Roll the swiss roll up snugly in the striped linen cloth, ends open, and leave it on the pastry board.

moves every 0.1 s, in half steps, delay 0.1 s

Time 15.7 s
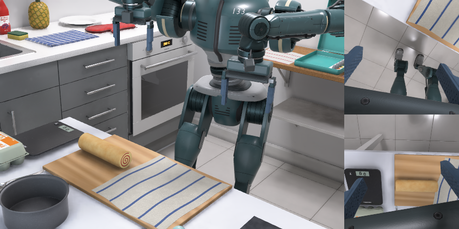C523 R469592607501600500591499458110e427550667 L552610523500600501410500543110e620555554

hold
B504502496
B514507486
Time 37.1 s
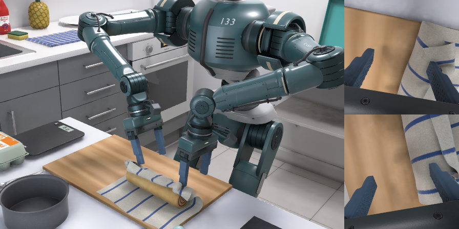C523 R486652526524592471434494425076e437575602 L517654501493600499434494425078e590571492

R469510480488500511497 L475508473488500511497
R472516481488500511500 L478514475488500511500
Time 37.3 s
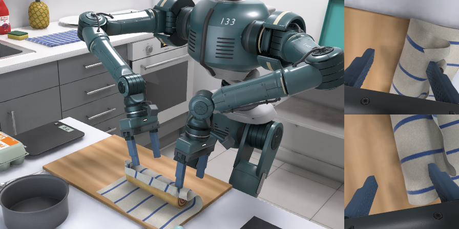C523 R483653524520592467434488425073e437575602 L515655498489599495434489426075e590571492

R473520482488500511497 L479518477488500511497
R478522484488500508500 L483522480488500511500
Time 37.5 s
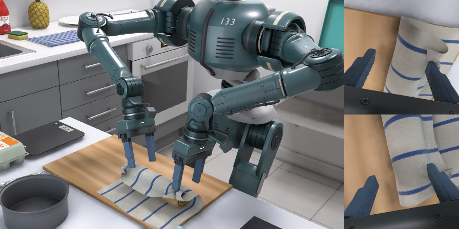C523 R479656522516591462435480426070e437576602 L512657495484598489435481426072e589573492

R480526488488500508497 L486524482489500510497
R486528489492500506500 L488526486493500508500
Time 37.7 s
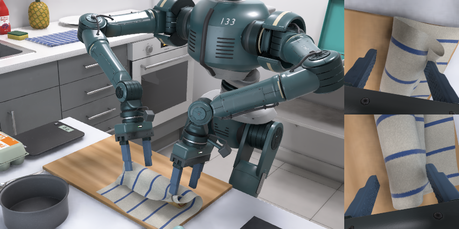C523 R477658520513590458436475427067e437578602 L510659493480597485436476427069e588574492

R493528490496500505497 L489528488494500505497
R498520492 L494518492
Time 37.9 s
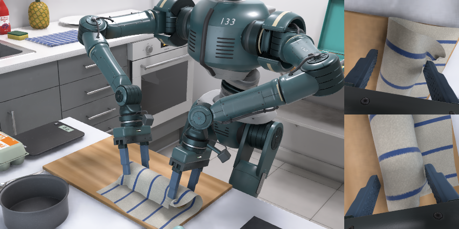C523 R476661519512589456436473428064e437579601 L509662492479596483436473428066e588576492

R498508496498500501497 L496506497498500501497
R500500500
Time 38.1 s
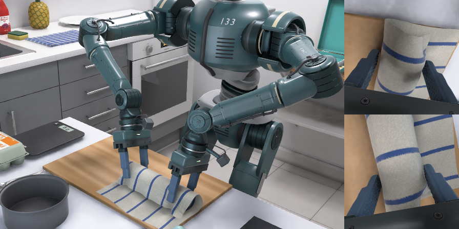C523 R476662519511589456437472428061e438580601 L509663492478596483436473428063e587576492

R501500502500500500497 L501500502500500500497
hold
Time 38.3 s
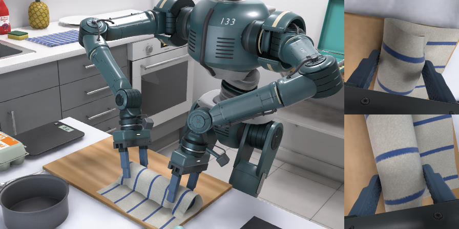C523 R476662519511589456437472428059e437580601 L509663492478596483436472428060e587576492

L500500500500500500497
hold
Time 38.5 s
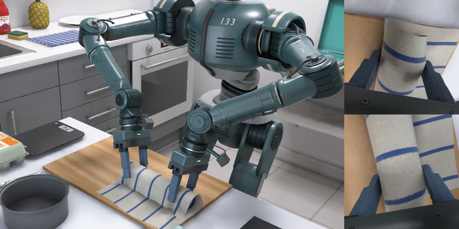C523 R476662519511589456436472428059e437580601 L509663492478596483436473428059e587576492

hold
hold
R507494510 L507494510e506492499
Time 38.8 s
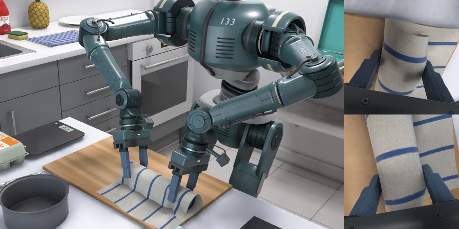C523 R476662519511589456436472428059e437580601 L509663492478596483436473428059e587576492

R516490521 L515488519e512488501
R522490534500500500497 L521490532e519490502
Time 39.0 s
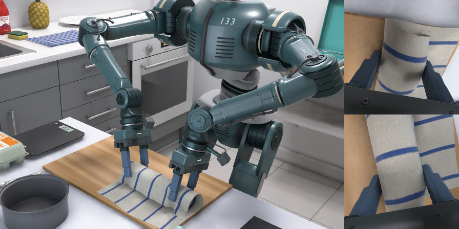C523 R477662520511589456436472428059e437580601 L510662493478596483436473428058e587576492

R526496541500500500496 L526496538e521498501
R527500544500500500508e491494514 L529500543e519498502
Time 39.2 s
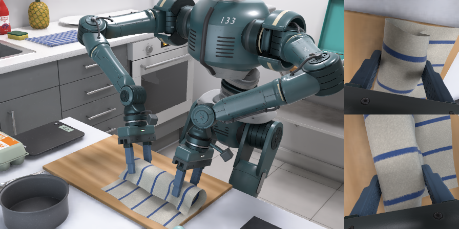C523 R479661524511589456436472428058e436579603 L512662497478596483436473428058e589575492

R527500544 L529498543e521502501
R529500543 L528500542e521506501
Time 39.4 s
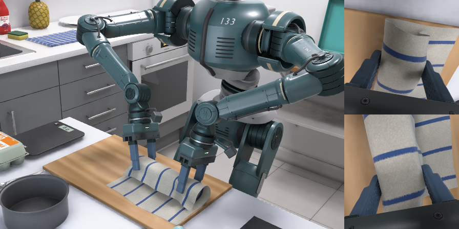C523 R483661529511589455436472428058e435578605 L516661502478596483436472428058e592575492

R528502542 L526502538e516504501
R523502535 L523504531e511502499
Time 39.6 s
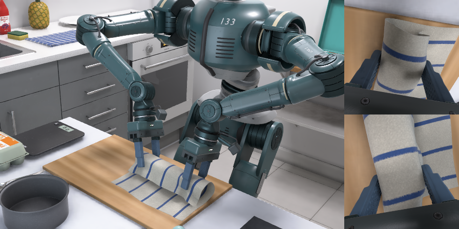C523 R486661533511589455436472428058e435578605 L518662506478596483436472428058e593576492

R516506527504500498500 L517504525502500499500e507502501
R507506514512500492500 L508504512510500493500e495498498
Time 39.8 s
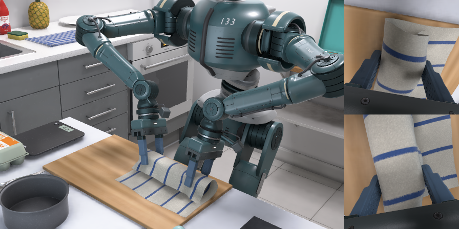C523 R488661536511589455436472428058e434579607 L520662509478596483436472428058e594576492

R498506501519500485500e501492497 L499502498517500485500e481490498
R491504491524500481500e504488491 L493502490521500480500
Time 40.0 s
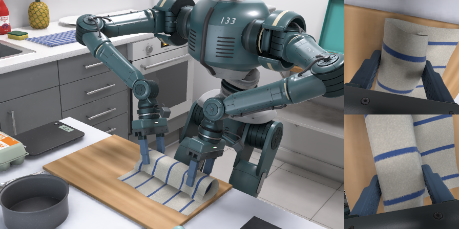C523 R488661537514590459435477427058e434579607 L521662510481597487435478427058e594576492

R490504489526500480500e504492491 L492502488525500478500
R490502489527498479500e506506490 L492500488527498477500
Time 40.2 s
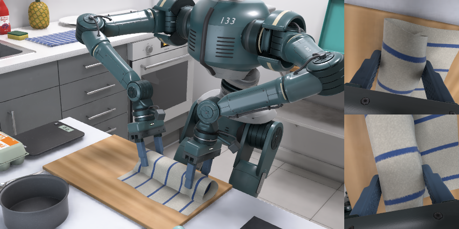C523 R487662536523592470433492426058e435577605 L520663509491600497434492426058e590575492

R491502491527500477500e505520493 L493500490527498477500
R494502492528500476500 L494500492526500475500
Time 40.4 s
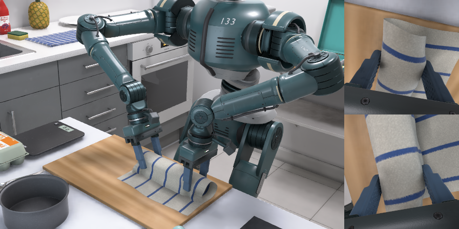C523 R487662535529593477434502425058e435578605 L519662508497600505434502425058e588574492

R494500492528500476500 L494500492526500475500
R494500492527500475500 L494500492527500475500
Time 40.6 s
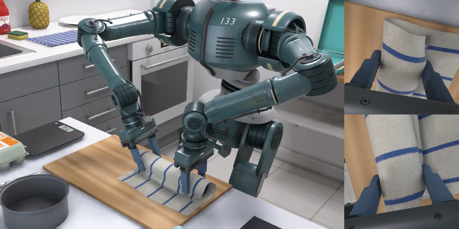C523 R486662535537592486434515426058e436581604 L519662507506599514435515426058e584575492

R495500494529500474500 L495500494529500474500
R497500495529500474500 L495500496529500474500
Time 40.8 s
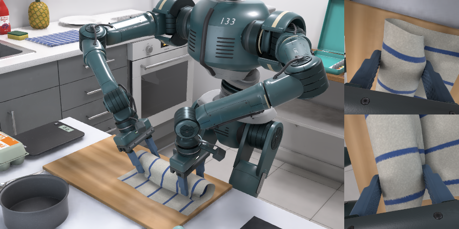C523 R485662534546589495436529429058e437585602 L518662506515596525437529428058e579577492

R497500495528500476500 L495500496528500476500
R498500496518498486500 L497500499519500485500
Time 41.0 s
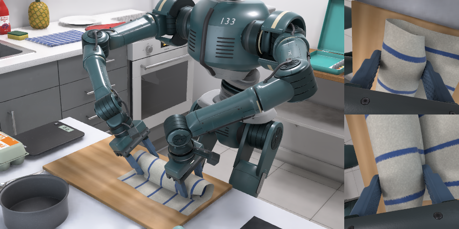C523 R485662533554584504440542432058e440589600 L518662506524591535440542432058e573580493

L498500501506500495500
R503500501500500500500
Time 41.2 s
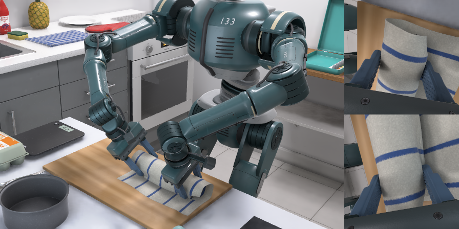C523 R484662533558581509442549434058e442592597 L517662506528587540442549435058e569582494

hold
hold
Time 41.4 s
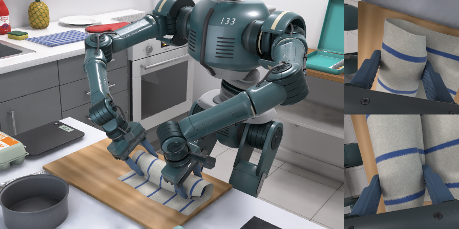C523 R485662533558581509442548434058e442592597 L517662506528587540442548435058e569582494

hold
R500498500500500500510 L500498500500500500509
R499498498 L499498498
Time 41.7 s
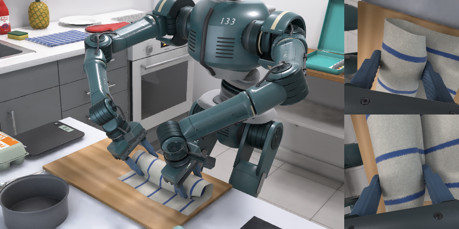C523 R485662533558581509442548434058e442591597 L517662506528587540442548435059e569582494

hold
R497496499 L499496498
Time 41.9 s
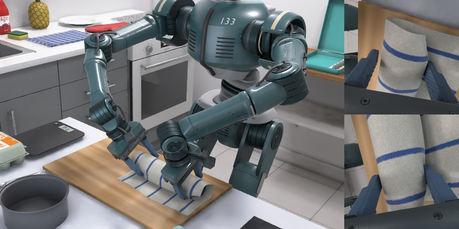C523 R485661533558581509442548434068e442591597 L517662506528587540442548435067e569582494

R487478500496500505500 L495478491496500505500
R475458499488500508497 L490456485489500510497
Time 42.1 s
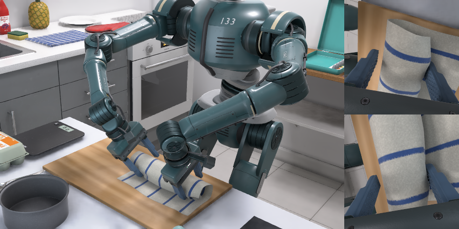C523 R484661533558581509442548434068e442590598 L517661505528587540442548435067e569581494

R475450499484500513500 L491448487483500515500
R484456499481500516490 L495454494478500518492e537452494
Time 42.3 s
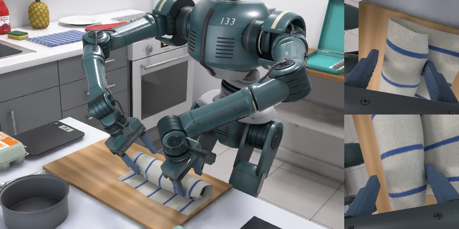C523 R482657533555583506441544433066e440588599 L516658504525590537440544433064e571579494

R502464499474500525500 L499466503472500524500
R516470501467500528490 L504474512467500528490
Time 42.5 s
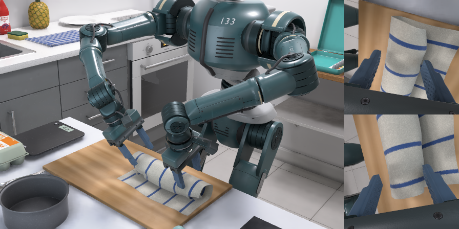C523 R480651533548588498437533429056e436581603 L515652503517595527437532429056e577572493

R525474505464500530500 L510478520466500531500
R530478509467500528479e495436512 L512482523469500527478
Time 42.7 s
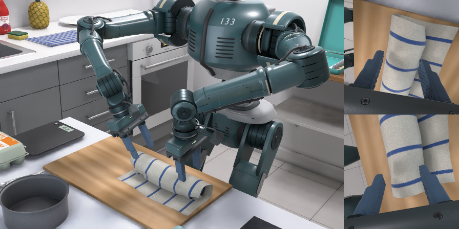C523 R482649533541591490435521427048e435578605 L516650504510598518435520427048e581570492

R535492525480500517500 L524494533481500516500
R538504534 L531506538
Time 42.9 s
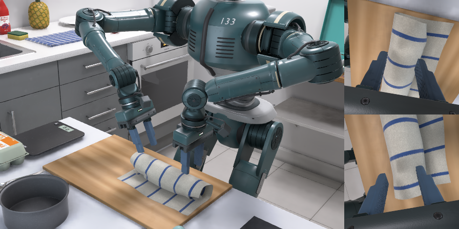C523 R485647533530593478434504425038e434571607 L517648507499600506434504425038e587567493

R523508527 L523510527
R507502510 L507504510500500500500
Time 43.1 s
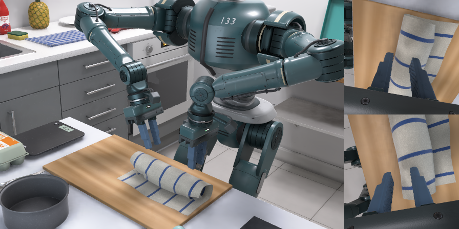C523 R490647538528593475434500425027e434568607 L521648511496600503434500425026e591567493

R501502502500500500500
L500500500
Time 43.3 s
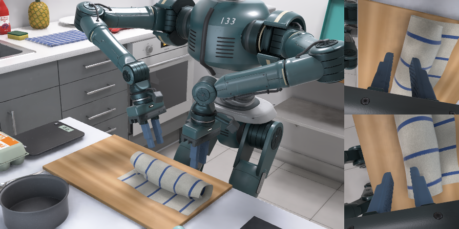C523 R490647538528593475434500425027e434568607 L521649512496600503434500425026e591567493

hold
R499502498500500500497 L500502500502500499497
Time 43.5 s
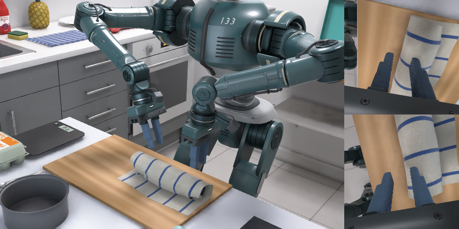C523 R490647538528593475434500425027e434568607 L521649512496600503434500425026e591567493

R496512497 L498512496
R495522494 L495522494500500500500
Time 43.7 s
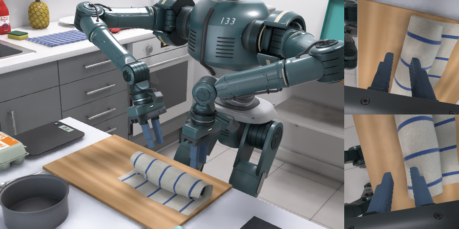C523 R490647538528593475434500425023e434569607 L521649512496600504434500425023e591568493

R495524496 L495524494
R498518496 L496520497
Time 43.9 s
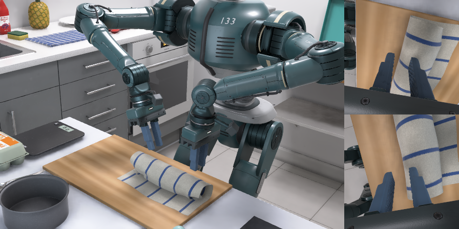C523 R489650537528593475433500425024e434571607 L521652511496600503434500425023e590569492

R500514500 L500516500
R500512500 L500512500
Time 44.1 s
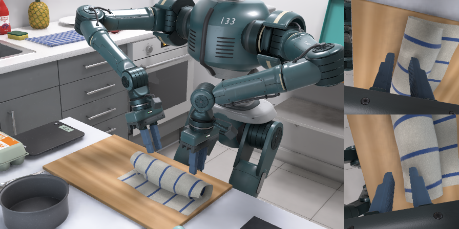C523 R489652537528593475433500425024e434571606 L520653511496600503434500425023e590569492

hold
L500504500
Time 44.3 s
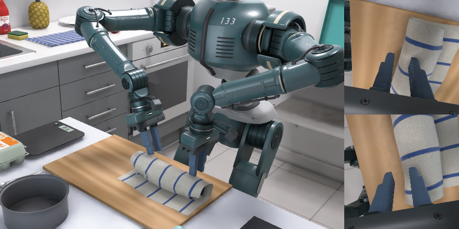C523 R489653537528593475434500425024e434572606 L520654511496600503434500425023e590570492

hold
R500504500
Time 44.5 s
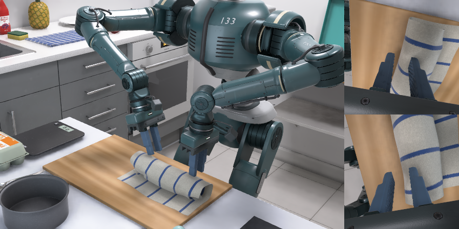C523 R489653537528593475434499425023e434572606 L520654511496600503434500425023e590570492

hold
R498504496 L499504498
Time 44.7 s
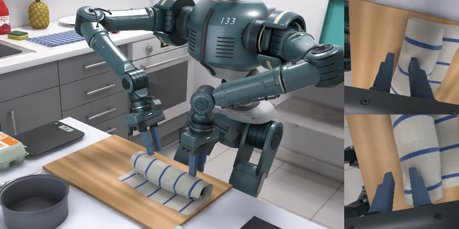C523 R489653537528593475434499425023e434572606 L520654511496600503434500425023e590570492

R484500481 L485500483
R470498464 L469498466
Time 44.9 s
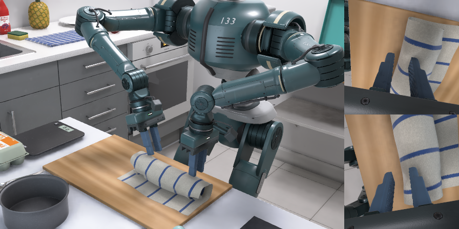C523 R489653537528593475434499425023e434572606 L520654510496600503434499425023e589570492

R461498455 L462500457
R460502453 L461502455e469498500
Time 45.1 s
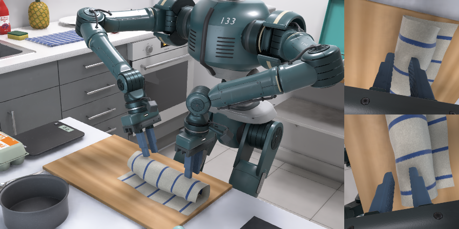C523 R485652532528593475434500425024e435573605 L516654506496600503434500425023e587570492

R461504455 L461500455
R461504455 L459502456
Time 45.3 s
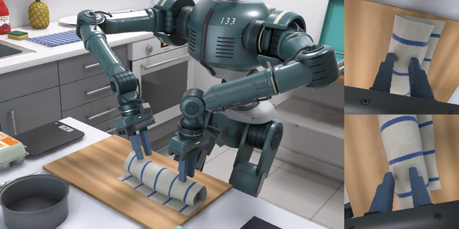C523 R480653527528593475434500425024e436575603 L511654500496600503434500425023e582570492

R463500454 L460498458
R461498455 L462496457
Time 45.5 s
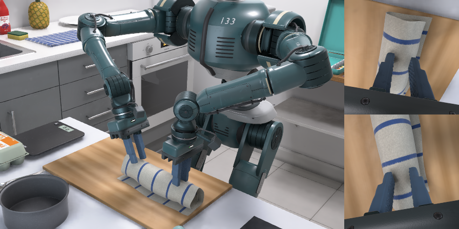C523 R477652523528593475434500425024e436576603 L508654497496600504434500425023e580571492

R463500454 L461500455
R463500458 L463502458
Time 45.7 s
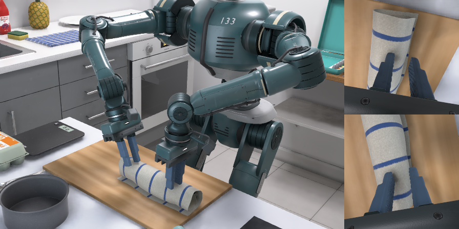C523 R473652519528593475434500425024e438578601 L504654492497600504434500425023e577572493

R477500473 L477500473
hold
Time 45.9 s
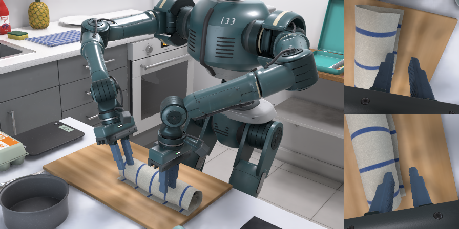C523 R469652515528593475434500425024e440580598 L500654488497600504434500425023e573573493

hold
L500500500
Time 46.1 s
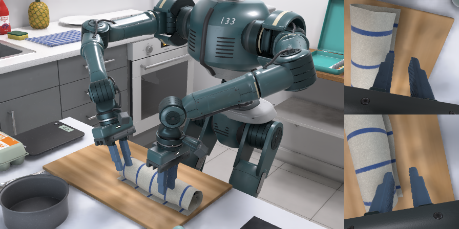C523 R469653514528593475434500425024e440580598 L500654488496600504434500425023e572573493

hold
hold
